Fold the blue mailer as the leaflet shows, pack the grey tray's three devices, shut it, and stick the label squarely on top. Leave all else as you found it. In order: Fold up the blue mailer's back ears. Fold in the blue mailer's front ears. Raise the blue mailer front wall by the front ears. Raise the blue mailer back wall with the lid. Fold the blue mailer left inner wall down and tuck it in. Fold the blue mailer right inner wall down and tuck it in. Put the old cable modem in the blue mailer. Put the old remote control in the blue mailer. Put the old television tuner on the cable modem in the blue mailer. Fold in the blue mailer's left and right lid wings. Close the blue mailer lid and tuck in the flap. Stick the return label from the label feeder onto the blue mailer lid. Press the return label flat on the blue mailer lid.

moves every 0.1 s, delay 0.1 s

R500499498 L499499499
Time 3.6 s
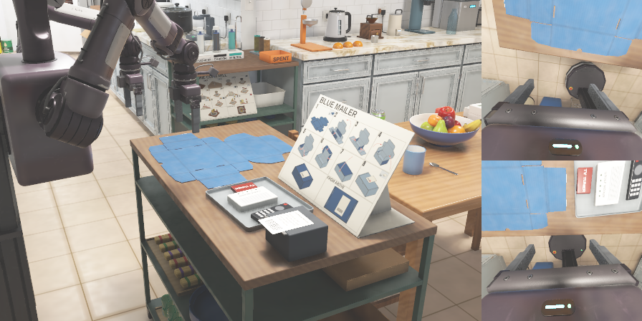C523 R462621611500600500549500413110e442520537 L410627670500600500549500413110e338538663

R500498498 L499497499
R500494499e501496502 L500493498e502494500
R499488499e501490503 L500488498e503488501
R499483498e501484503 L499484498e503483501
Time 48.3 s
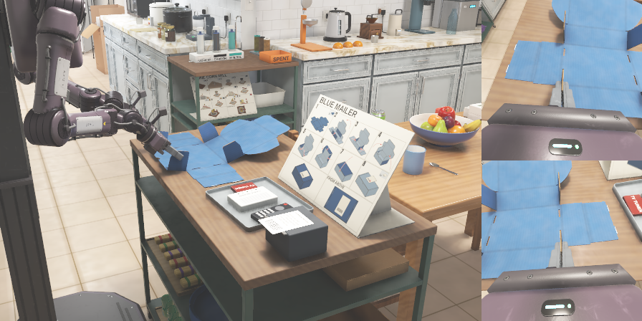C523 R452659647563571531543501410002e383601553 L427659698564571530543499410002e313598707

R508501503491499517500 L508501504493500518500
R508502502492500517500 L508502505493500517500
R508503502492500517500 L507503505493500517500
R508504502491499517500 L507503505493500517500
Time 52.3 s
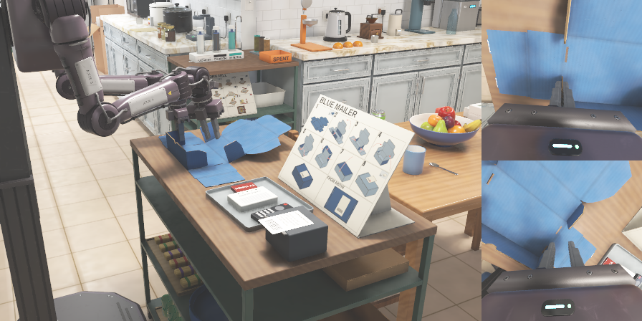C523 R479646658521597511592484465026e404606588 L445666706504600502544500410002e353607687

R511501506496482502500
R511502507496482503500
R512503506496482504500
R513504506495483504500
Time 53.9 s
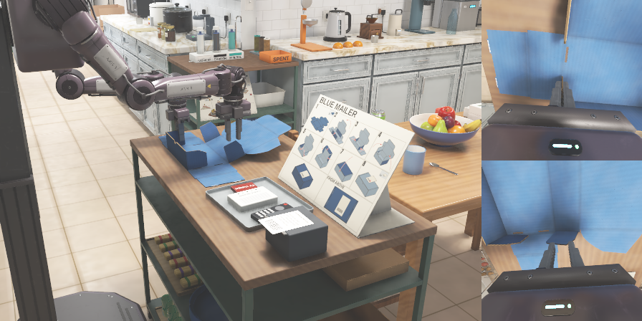C523 R495651665500600500590500543026e426593608 L445666706504600502544500410002e353607687

R501505500
R501506500
R500506500500501500500
R497504499
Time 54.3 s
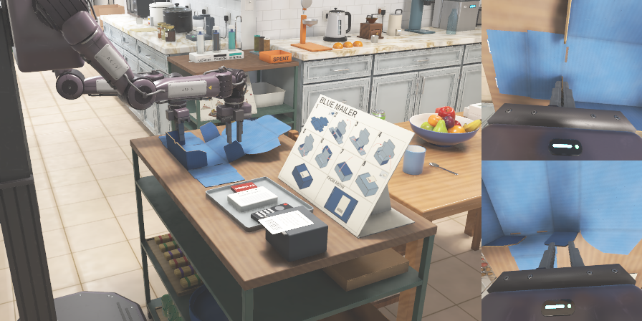C523 R495653665500600500590500543026e427593608 L445666706504600502544500410002e353607687

R493502497
R488501495
R484500493
R482501492
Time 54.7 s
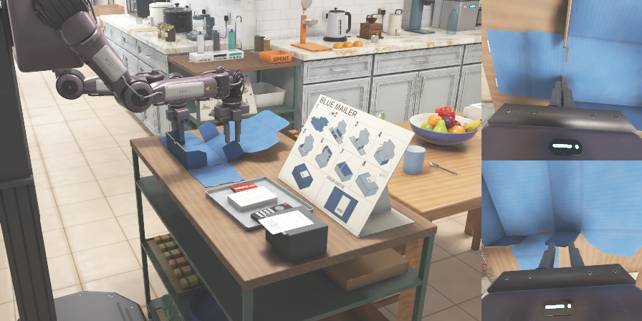C523 R493653664501600501590499543026e425595607 L445666706504600502544500410002e353607687

R482503493
R482504493
R482506492
R483508493
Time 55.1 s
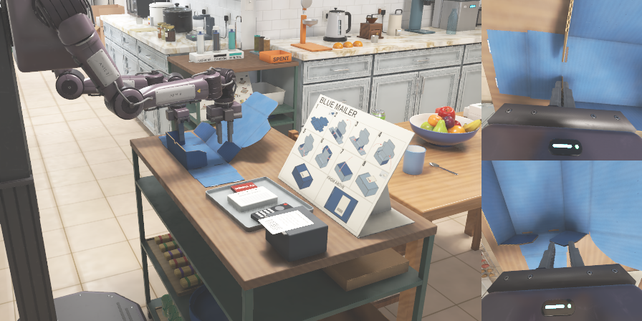C523 R487652661501600501590499543026e418599604 L445666706505600502544500410002e353607687

R483509493
R483510493
R484511493
R485513493
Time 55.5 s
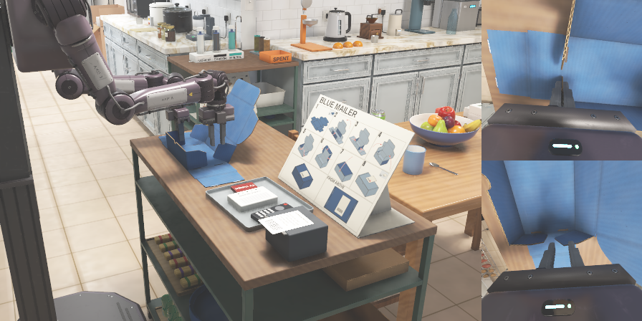C523 R481653659501600501590499543026e412602601 L445666706505600502544500410002e353607687

R486515493
R487517494
R488517495
R491514502
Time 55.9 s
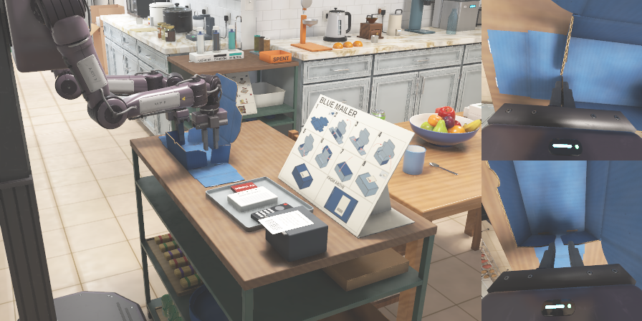C523 R475656656501600501590499543025e408604598 L445666706505600502544500410002e353607687

R494511510
R492512515
R493513514 L495510500500501501514
R496513508
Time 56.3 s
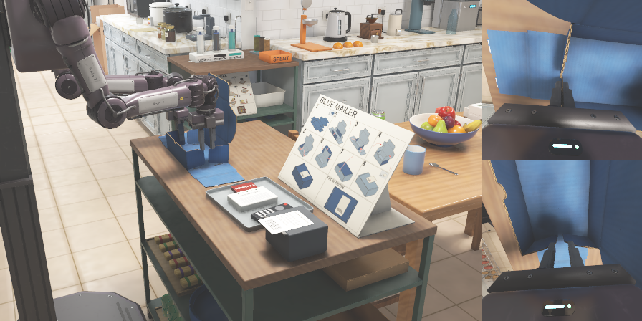C523 R472658661500600501590499543025e408604599 L445666706504600502544500410002e354606687

hold
hold
hold
hold
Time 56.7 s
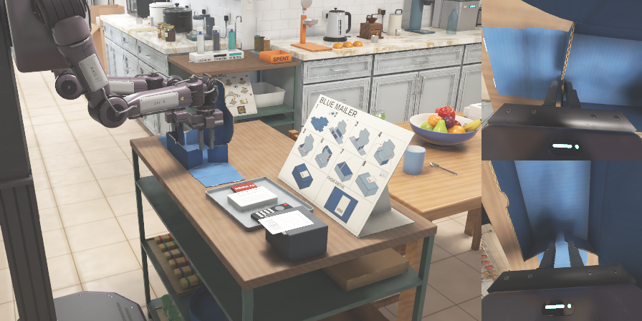C523 R471658663500600501590500543025e408604600 L443668706504600502544500410016e353607687

hold
hold
hold
L504479500503500493510
L506460504506500487528
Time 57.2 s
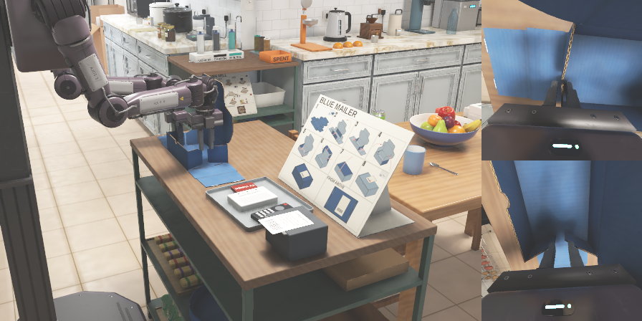C523 R471658663500600501590500543025e408604600 L443668706504600502543500410016e353607687

L502460515506500487500
L497470526505501490500
L492484537
L488498543
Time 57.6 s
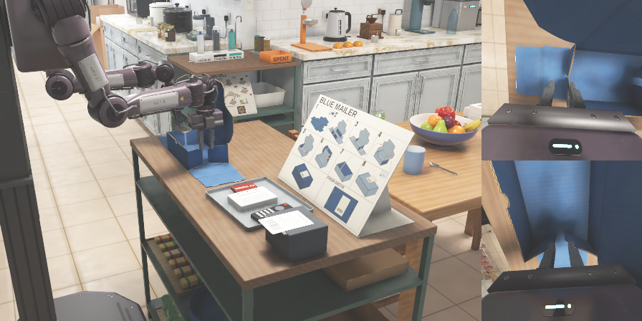C523 R471658663500600501590499543025e408604600 L443651715523597511543500410043e343608688

L486509544
L485516542499499502500
L484521539499499503500
L485524537499500504500
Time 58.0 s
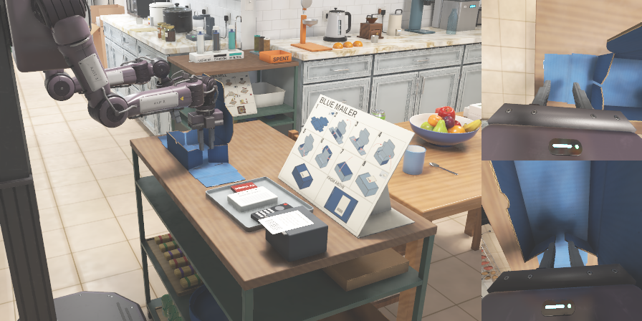C523 R471658663500600501590499543025e408604600 L436656735521597510543499410044e346608686

L484526537499500504500
L485523535499500503500
L491514520499500502500
L497504505
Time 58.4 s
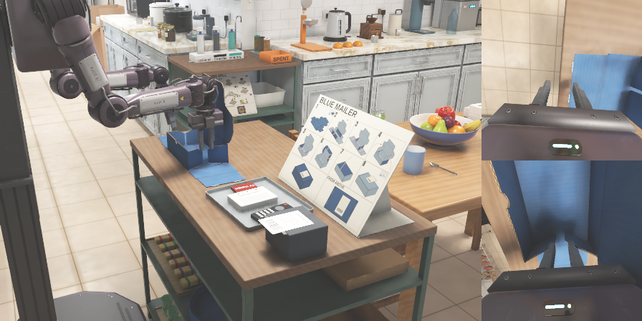C523 R471658663500600501590499543025e408604600 L429667750516598507543499410044e350607690

hold
hold
L501507497
L501515495500499500500
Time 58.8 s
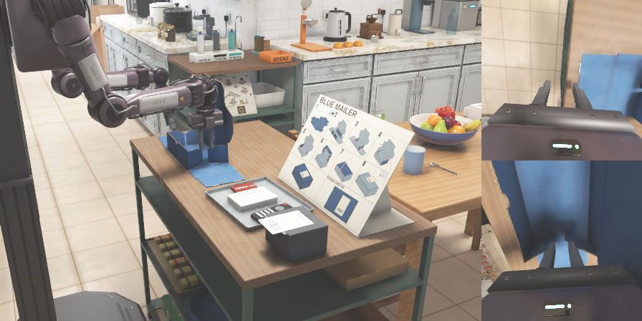C523 R471658663500600501590499543025e408604600 L429668750516598507543500410044e350607690

L501513495
L502506496
L502502495
L502500494
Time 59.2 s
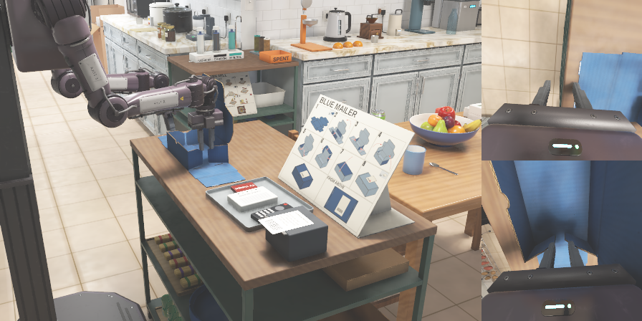C523 R471658663500600501590499543025e408604600 L429672749516598507544499410044e350607690

L503499493
L503498493
L503493494502500497500
L503486494503500493500
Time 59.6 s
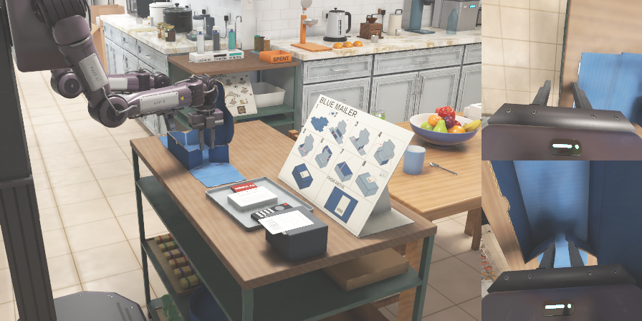C523 R472658663501600501590499543026e408604599 L430672748516598508544500410043e348607690

L503481493503501492500
L504480491503501492504
L506479489503500492500
L507478488503500492507
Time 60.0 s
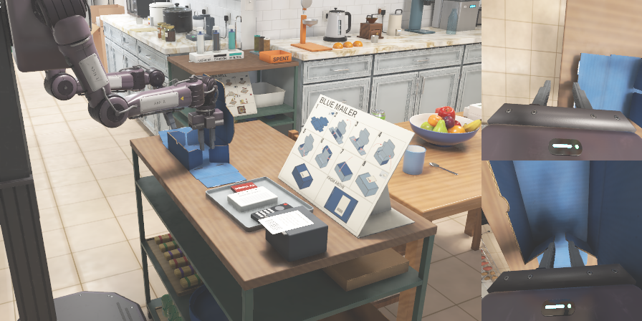C523 R472658663501600501590499543026e408604599 L431665747526596513544500410043e344608685

L507481486503501491500
L508484484503501491510
L509490482503500492500
L509494482503500493500e483499501
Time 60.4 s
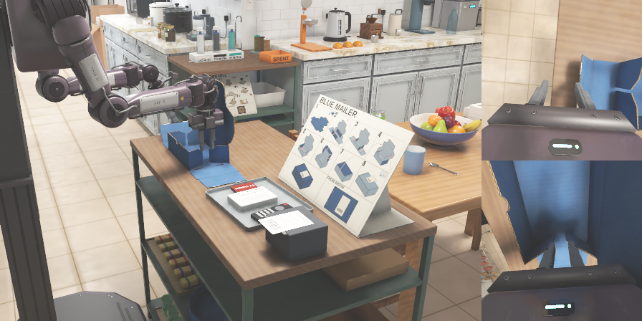C523 R472658663501600501590499543026e408604599 L433657742538591518544500410053e339608680

L507498488502501495500e484499512
Le487499521
L502502497500500500500e489498526
Le490497529
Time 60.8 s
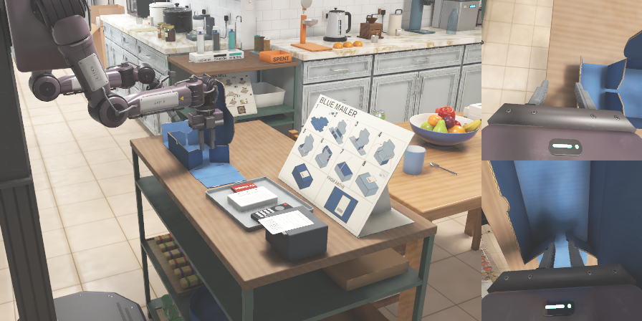C523 R472658663501600501590499543026e408603599 L436654738544587522544500410053e332607684

Le491496530
L502503497500501500503e492494531
L504505493501500498500e490493528
L507509487502500495500e488493520
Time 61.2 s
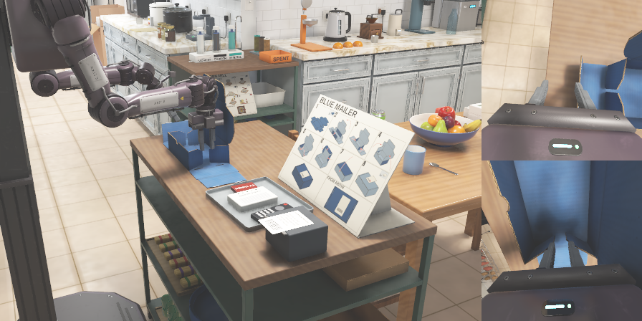C523 R472658663501600501590499543026e408603599 L436655738544587522544500410053e327605697

L506513484498500493500e491496508
L505515487490500492500e500502493
R497505496 L504509490485501492500
R497502496 L503499491483501492500
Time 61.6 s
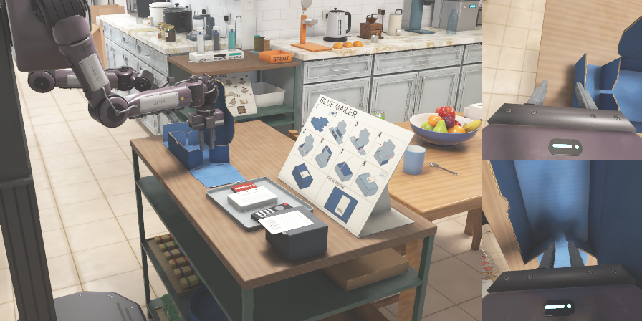C523 R472658663501600501590499543026e408604599 L439660733554583515544487411055e325605698

R498501497 L505491487483500492500
L507487483483500492500
L509487478483500492500
R498502498 L511489473483500492500
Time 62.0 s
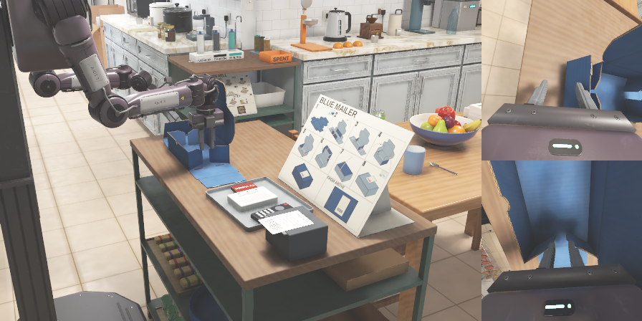C523 R472658662500600500590500543026e408604600 L441657728563578496541463417056e329606693

L513493470486500494500
L514497470490500495500
L514499470498500499500
L514501470507500504500
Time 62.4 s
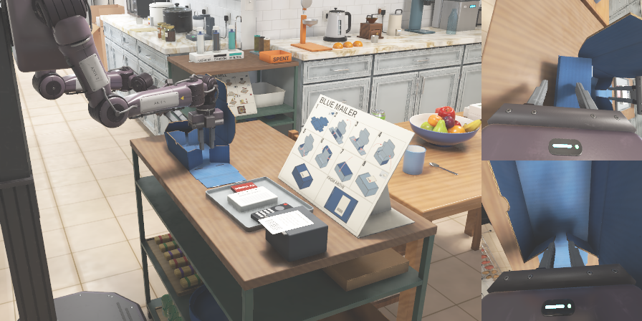C523 R472658662500600500590500543026e408604600 L447654715571568480536441427056e334607687

L512501474514500506500
L508501480516500507494
L505504489516500508500
L504509499516500507490
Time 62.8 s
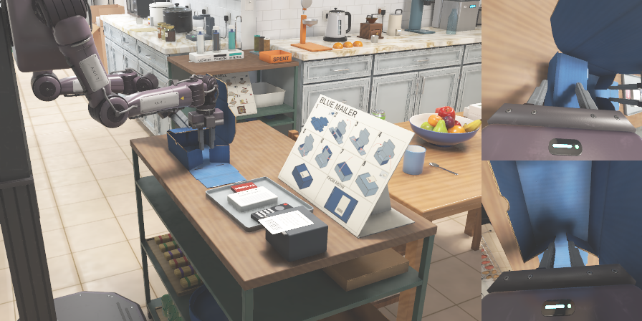C523 R472658662500600500590500543026e408604600 L453654705564577494541461417056e332607686

L503514505515500507500
L503518506515500507500
R498504499 L504520506516500507500
R499507499 L503524507516499508460
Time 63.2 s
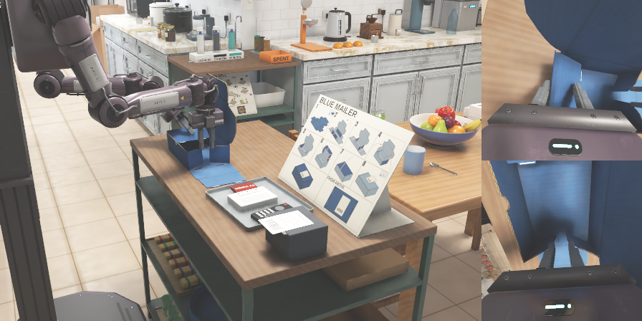C523 R472658662500600500590500543026e408604600 L454659706556582510543482411046e333607695

L501518508511499505460
R498506498 L498510510505500502468
L497505508
hold
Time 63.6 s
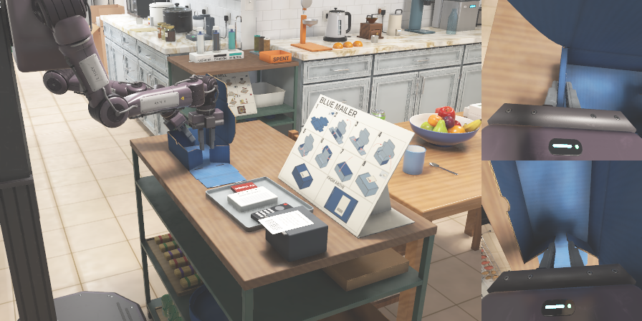C523 R472658663500600501590499543025e408603600 L455666709550584523543500410009e339605702

hold
hold
L498509504500499501508
L498513504
L498517504
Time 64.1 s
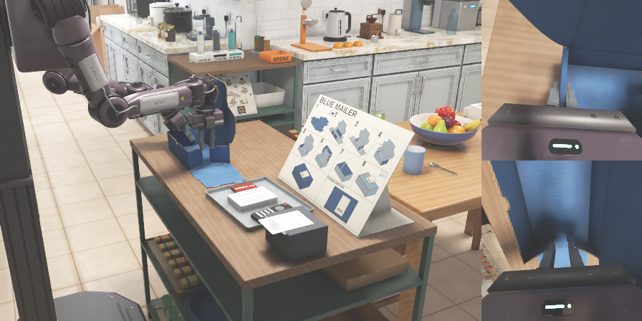C523 R472658662500600501590499543025e408603600 L455666709550584523543500410009e339605702

L498520504
L499519504
L498516504500498500508
L498515504
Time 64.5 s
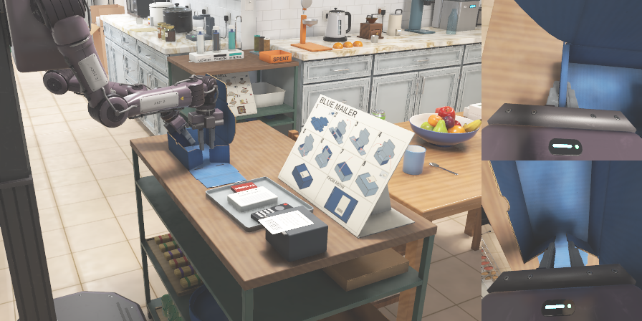C523 R472658662500600501590499543025e408603600 L455669709549584523543500410010e340605702

hold
hold
hold
R498500497 L498510504
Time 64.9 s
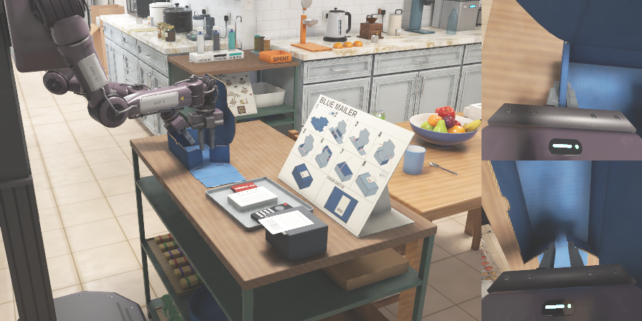C523 R472658662501600501590499543025e408603600 L455669709549584523543499410010e340606702

R498494497499501501500 L498507504
R499488497501508500500
R499484497502515499490
R501486493503517499500
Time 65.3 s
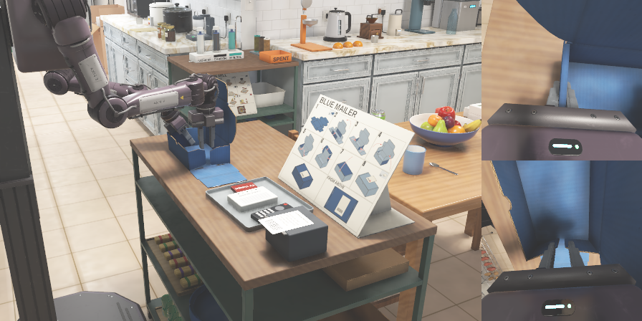C523 R472655661500600502593499538026e407604600 L455669709548584523544499410010e339606702

R505491488503518499500 L499506502
R508496482503518499500
R509498478503518499500
R510500477503518499500
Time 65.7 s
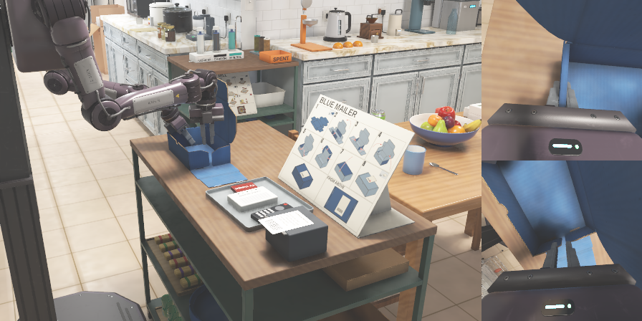C523 R474651655503600506600497507016e402606596 L455669709548584523544500410009e339606702

R510500478503518499500
R510500477503518498500
R510501477502518498500
R510502478502518499500
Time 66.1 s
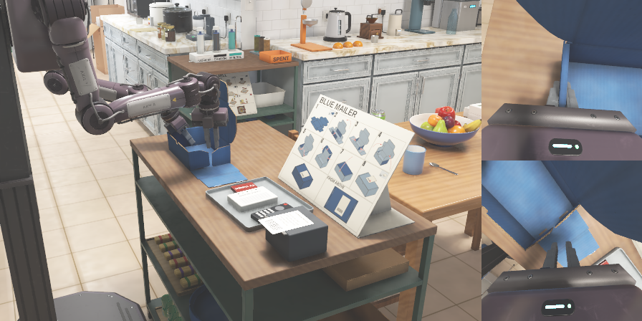C523 R479651646507599510598495483016e399606593 L455669709548585523544500410009e339606702

R509503479503518500500
R509506480502518500500
R509509481502518500500
R508512482502518500500
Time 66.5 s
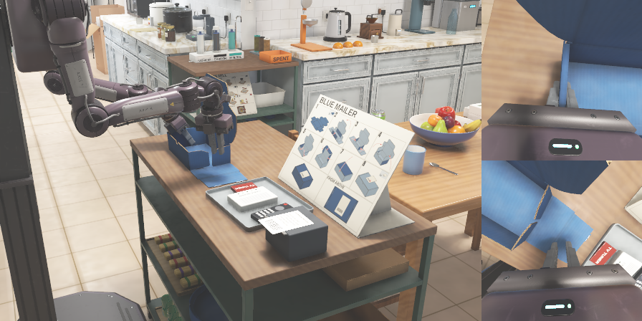C523 R483653636510599511589496455016e397607590 L455669709548585523544500410009e339606702

R508514483501518500500
R508514483501518500500
R508514483501518500500
R508514483501518500500
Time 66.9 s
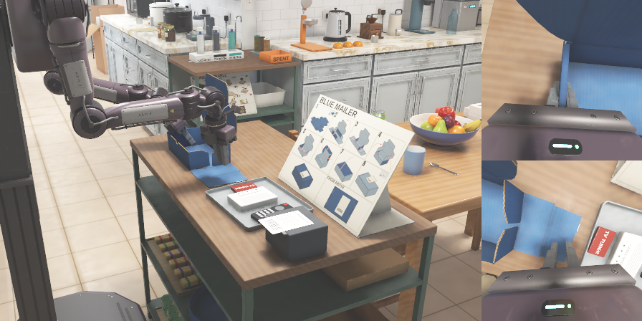C523 R488659628513599510573498432016e397607589 L455669709548585523544500410009e339606702

R508513483501518500500
R508514483502518500500
R507513484502516500500
R504507491501510500500
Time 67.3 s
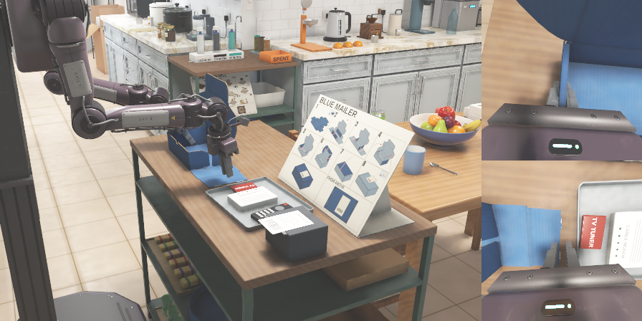C523 R492665620515598509551500414016e397607588 L455669709548585523544500410009e339606702

R501502498
hold
R499499500499500500500
hold
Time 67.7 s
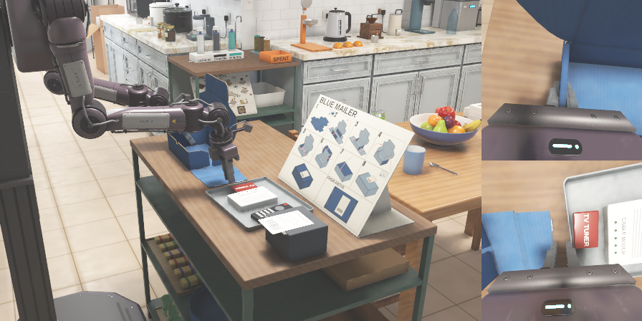C523 R493667618516598508544501410016e397607589 L455669709548585523544500410009e339606702

hold
hold
hold
R499500502
R499500503
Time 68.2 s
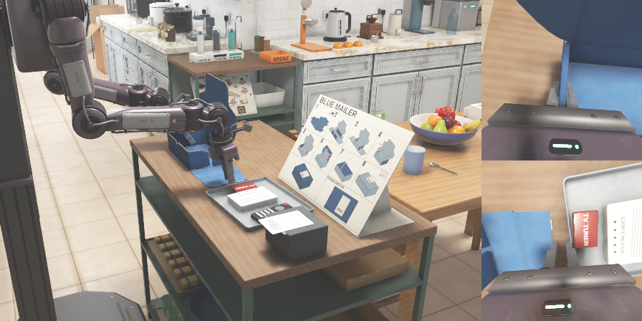C523 R493667618516598508543500410016e398607588 L455669709548585523544500410009e339606702

hold
hold
hold
R502508500500500500497
R504515499
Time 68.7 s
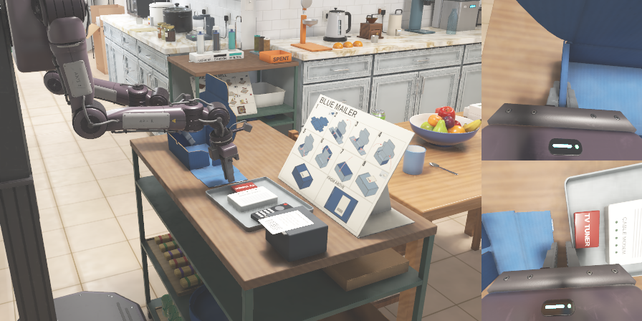C523 R493667618516598508543500410016e398607588 L455669709548585523544500410009e339606702

R502512500
R500506502
R498502504
R497500505
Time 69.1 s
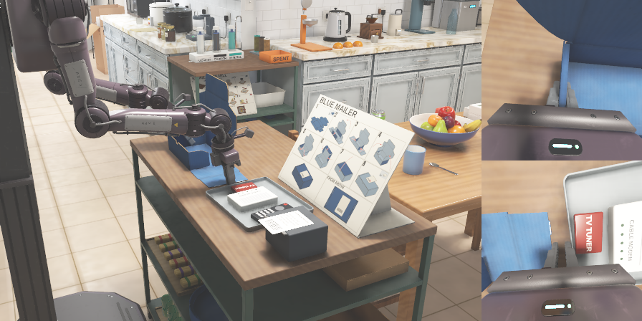C523 R494672618515598508543500410013e399607589 L455669709548585523544500410009e339606702

R497500505
R497499505
R497493505502500497503
R497486506504500494503
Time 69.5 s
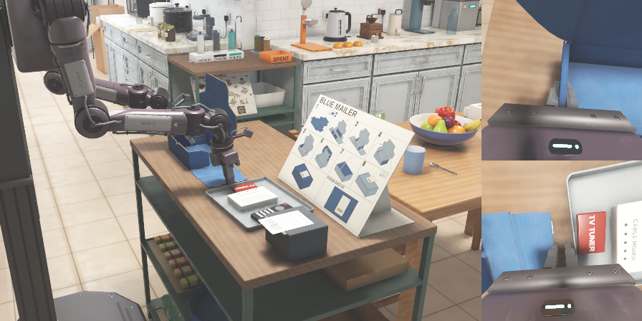C523 R493672619516598507543500410012e399607589 L455669709548585523544500410009e339606702

R497482508504499492503
R496480509504499492512
R496479510504499492500
R496479510504500493521
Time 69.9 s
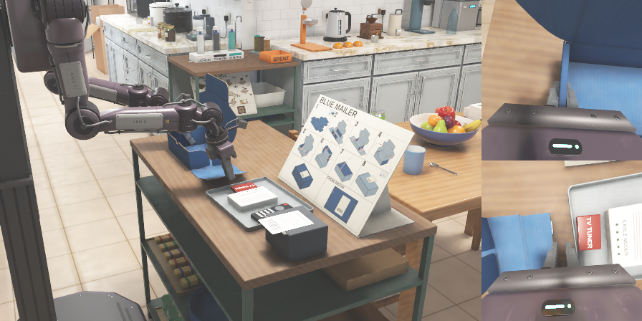C523 R493665621527596512543500410014e392608588 L454669709548585524544500410009e340606702

R495481510504500493500e482499506
R495484512505499492518e482498507
R494490514504499492500e482498503
R494496515503500493500e485499499
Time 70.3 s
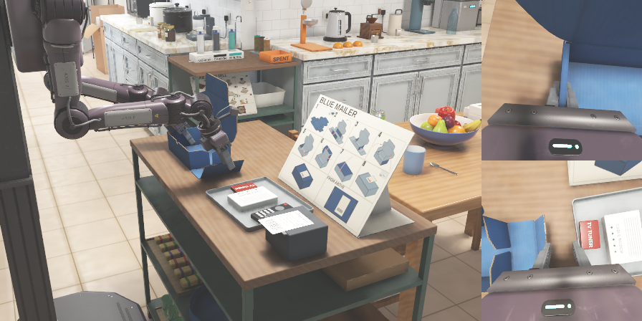C523 R491656625539590519543500410046e382607589 L454669710548585524544500410009e340605702

R496499511503500496500e495501488
Re505502477
Re510501472
R499502501e512500471
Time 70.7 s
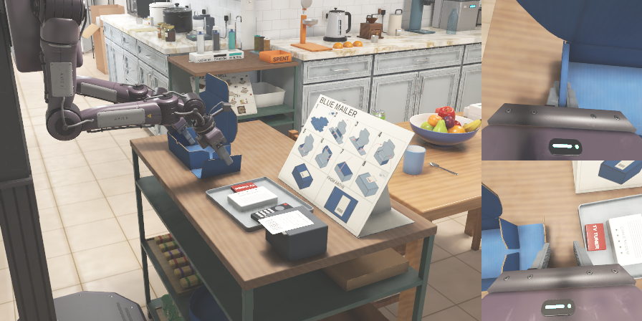C523 R490655628544587522543501410046e383607580 L454669710548585524545500411009e340605702

Re514499471
Re516498472
Re518496473
Re520494473
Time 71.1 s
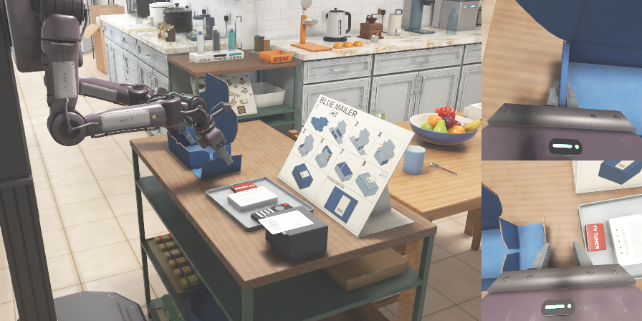C523 R490655628544587522543501410046e388607571 L454669710548585524545500411009e340606702

R498504504500500499510e517493474
R496508510502500495500e510493477
R494513513506499496500e500497487
R495515511511500502500e494501501
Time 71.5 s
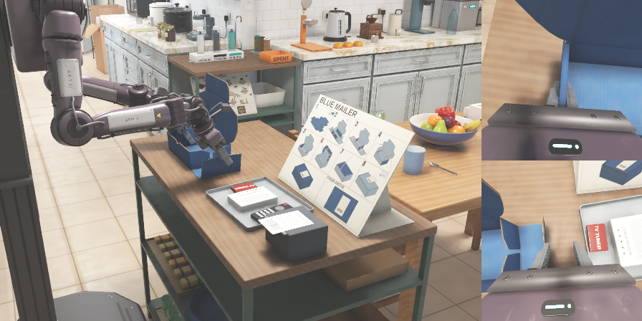C523 R490656630547585523543500410048e395604560 L454669710548585524545500411009e340605702

R495511509515500506500e491504513
R495501507517500507500e491505518
R494492509517500508500
R493488514517499508500
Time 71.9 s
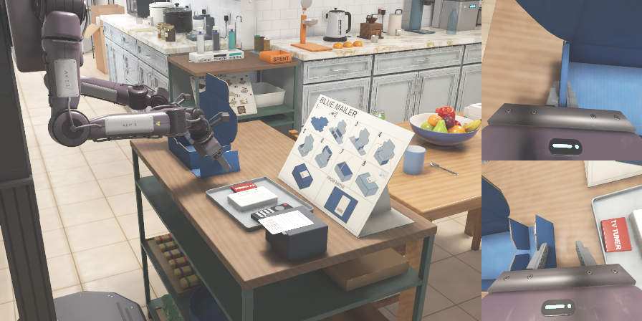C523 R487659634540581543541526413056e391606566 L454669710548585524544500410009e340606702

R491487520517499508500
R488489526517500508500
R487493529515500507500
R486496530511500505500
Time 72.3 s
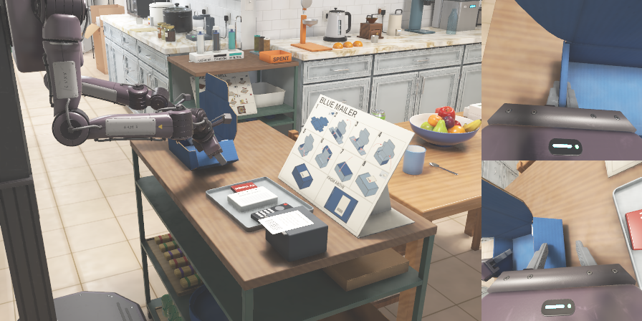C523 R484655641531573561537550422056e390607572 L454669710548585524544500410009e340606702

R486499530504500502500
R486500530495500497500
R488501527487500494500
R491501520484500493500
